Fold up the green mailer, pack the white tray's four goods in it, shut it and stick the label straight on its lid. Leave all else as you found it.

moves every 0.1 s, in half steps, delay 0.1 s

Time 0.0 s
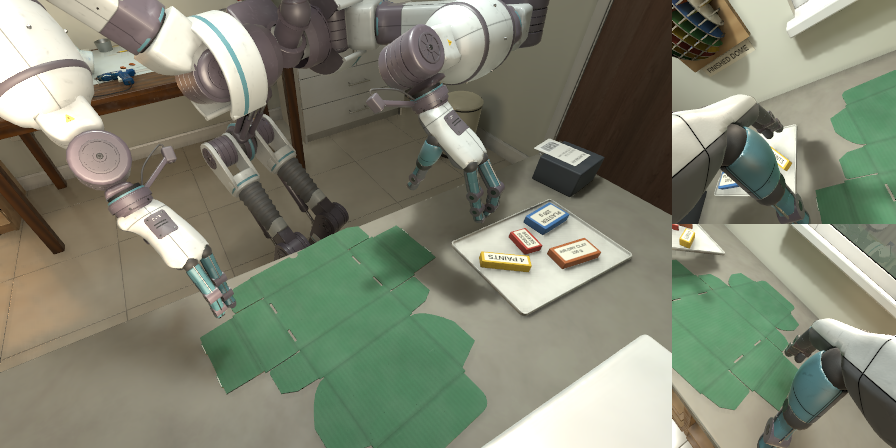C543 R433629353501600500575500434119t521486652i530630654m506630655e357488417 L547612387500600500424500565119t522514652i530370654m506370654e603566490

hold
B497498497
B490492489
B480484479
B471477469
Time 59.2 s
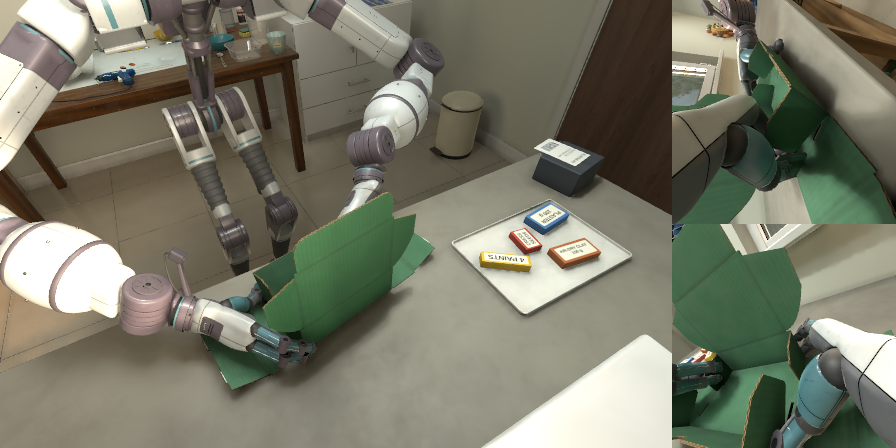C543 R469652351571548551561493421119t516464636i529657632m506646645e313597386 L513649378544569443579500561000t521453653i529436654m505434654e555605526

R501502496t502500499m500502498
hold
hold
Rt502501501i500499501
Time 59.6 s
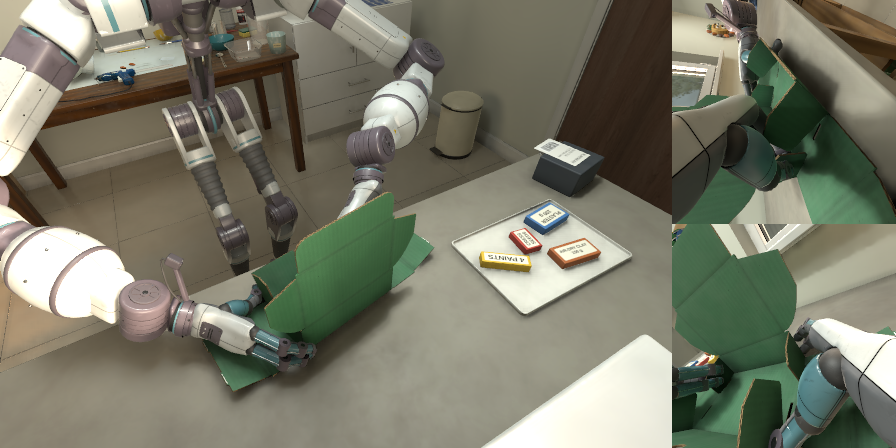C543 R469652350572546552562493422119t517462634i529657632m506648643e313602388 L513649378544569443579501561000t521453653i529436654m505434654e555605526

Rt505500503i500499502m500496503
Rt505504506i500496505m500493505
Rt504508508i501493508m500490507 Lt506480493m501500500
Rt503511508i501490509m500495503
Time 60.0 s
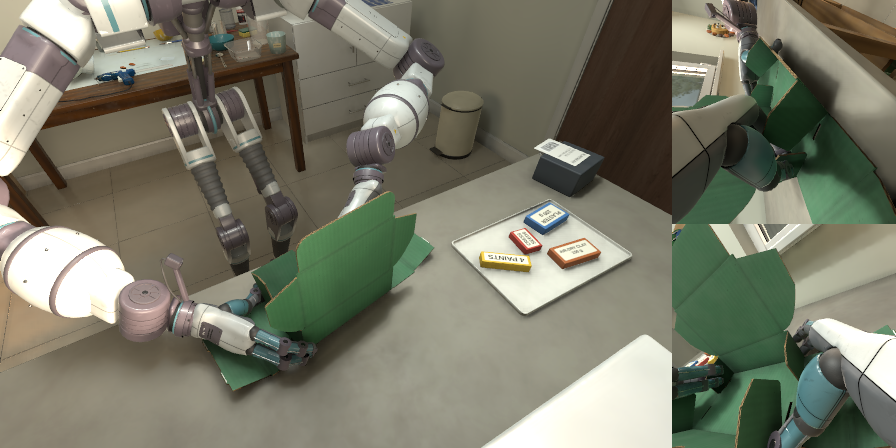C543 R469652350572545552562493422119t519463637i529655635m506644647e313602388 L513649378544569443579501562000t521453653i529436654m505434654e555605526

Rt503501502i500489509m500500499
Rt503498497i500488508
Rt502501500i500496502m500495501
Rt501514507i500492502m500490503
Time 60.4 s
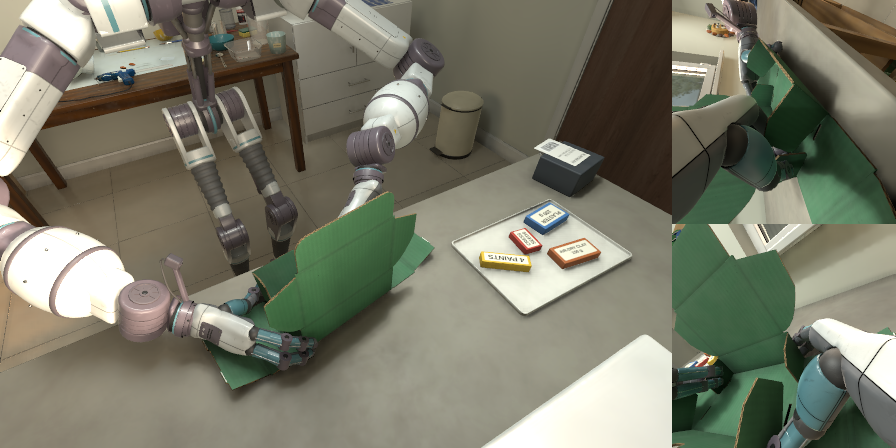C543 R469652350572545552561492421119t521467641i530645645m506644647e313602388 L513649378544569443579501562000t521453653i529436654m506434654e555605526

Rt501521510i500484505m500486504
Rt501527511i500480506m500486503
Rt501528510i500482506m501485504
Rt500530508i501483506m501486504
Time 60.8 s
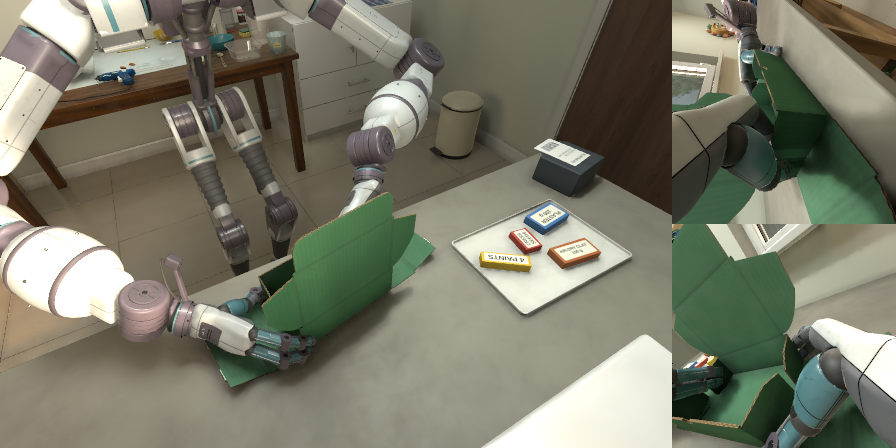C543 R469652350572545552561493421119t521474645i529637647m505636649e313602388 L514649378544569443579500562000t521453653i529436654m506434654e555605527

Rt499528507i501483506m501486504
Rt499528507m501485504
hold
hold
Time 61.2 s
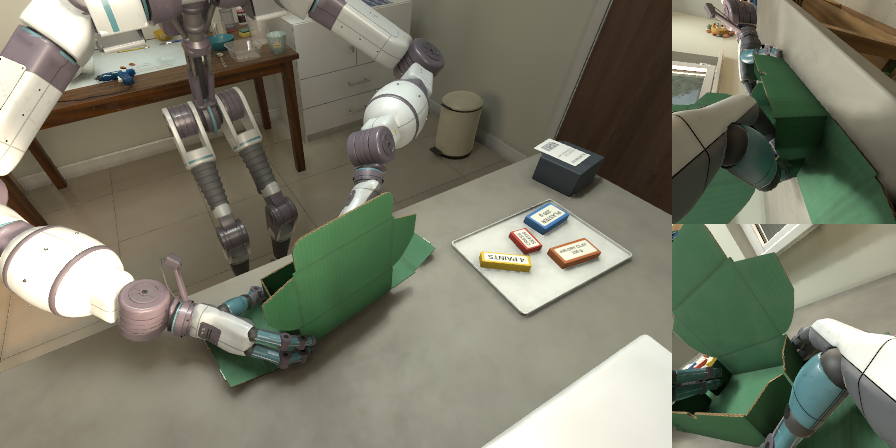C543 R469652350573545551560493421119t521477646i530637648m506636651e313602388 L513649378544569443579500561000t521453653i529436654m506434654e555605527

hold
Rt498527506
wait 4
Lt503489496i500509496
R503504503 Lt500499500i500501500
Rt497526506m501484503 L498508500t500501500i500499500m500499500
R503504505
Lt501500500i500499500m500498500
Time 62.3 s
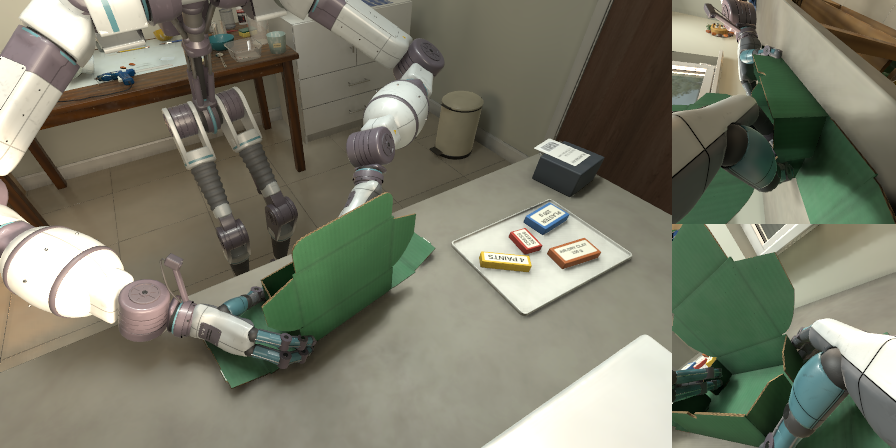C543 R469652350573545552561493421119t520477647i530637648m506636651e313602388 L513650378544569443579500561001t520456653i529435655m506434654e555605527

R501504504 L498494500i500498500m500498500
L498470500t501503499i500495500m500495500
L498442498t500507499i500489500m500490500
L495424495500498500500t500511499i500486500m500488500
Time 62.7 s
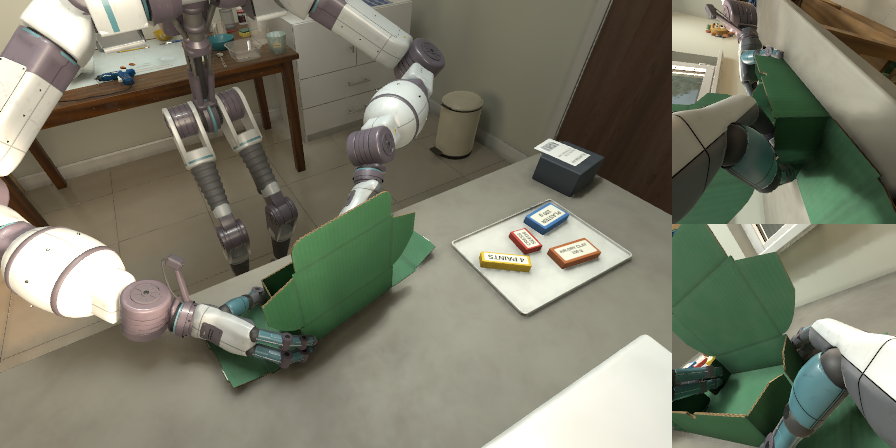C543 R469653350573545552561493421119t520477647i530637648m506636651e313602388 L513648378544569443579500561006t522458654i529433654m506431654e555604526

R500502500 L486424489500494500500t500515499i500486500m500487500
L463430471500488500500t500512500i500487500m500488500
L441436452500480500500t500510501i500488501m500488501
L427444441502476500500t500509501i500488501m500489501
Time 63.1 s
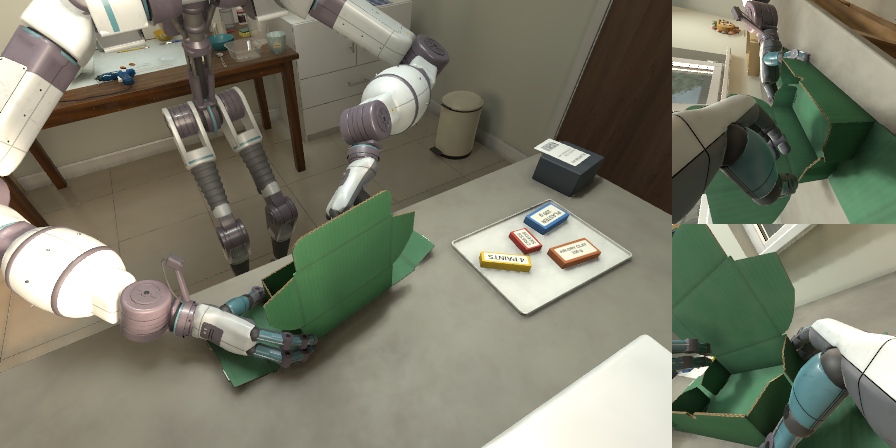C543 R469653350572545552561493421119t520477647i530637648m507636652e313602388 L510633376546569445577500564036t521473652i529417654m506416654e556602521

L424444438500474500500t500510500i500489500m500489500e444530383
Rt496526505i501482505 L424446438500474500500t500511500i500489500m500489500e441520380
L428448439500476500500t500511500i500489500m500489500
L447458437500480500500t500506500
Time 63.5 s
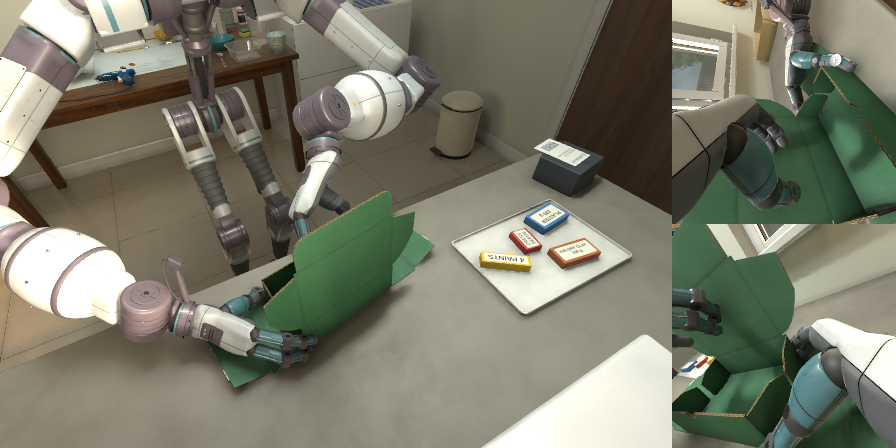C543 R469653350572545552561493421119t520477647i531637648m507636652e313602388 L496621364555570454564501577062t521484653i529402655m506402654e545608497

L470468434498484498500t500502500
L496484438m499497500
L513494443
Rt496525506m499483503 L524502448m499497500
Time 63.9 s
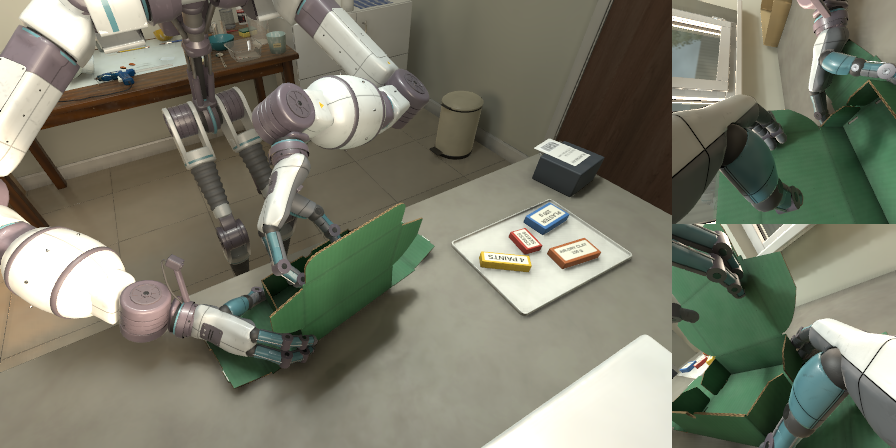C543 R469653350572545552561494421119t520477647i531637648m507636652e313602388 L489615351560570460555500583074t521490653i529395655m506396654e536608479

L524502458
L508498508m500496500
L492498562500500502500m500497501
L497500596503504507500e538512568
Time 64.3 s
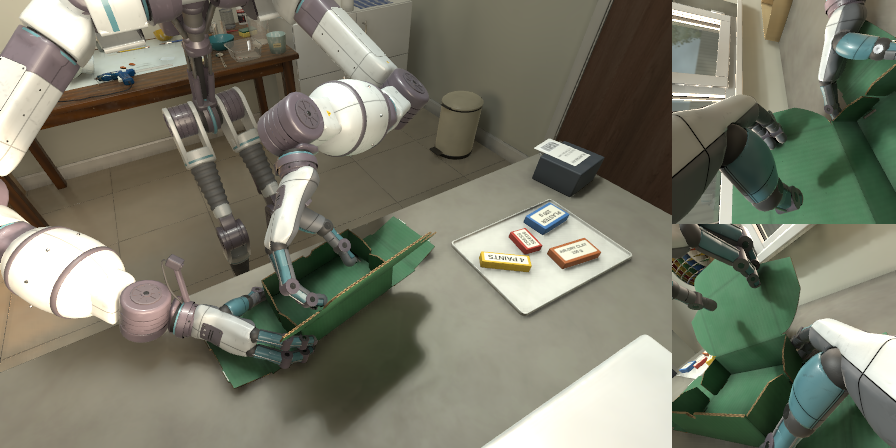C543 R469653350572545552561494421119t520477647i531637648m507636652e313601388 L492614344560569460555500583075t521490653i529395655m506394654e535606477

L519502599506508512500e553502584
L548506587508512520500m500501500e564488598
L568512573510516527500m500502500
L580512563512520529500
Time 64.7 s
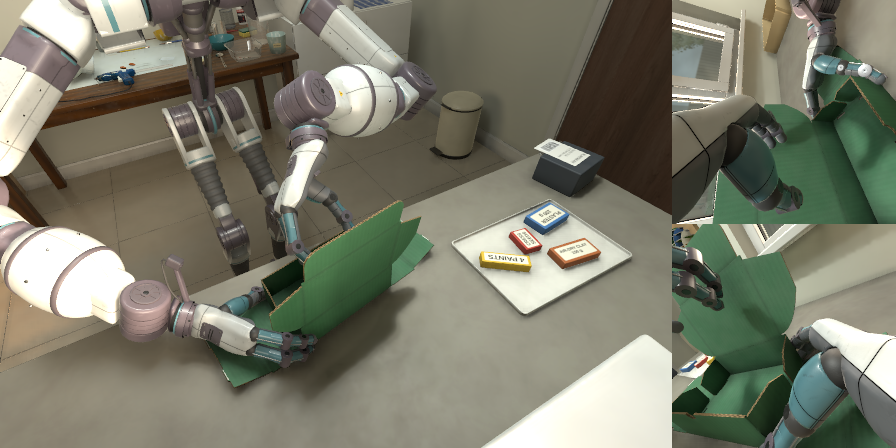C543 R469653350572545552561494421119t520477647i531637648m507636652e313602388 L495615363552575459560503580076t521490653i529395655m506393655e544607493

L582514562514522530500
L582514562514520530500
L581514559513520532500
L577518556511518533500
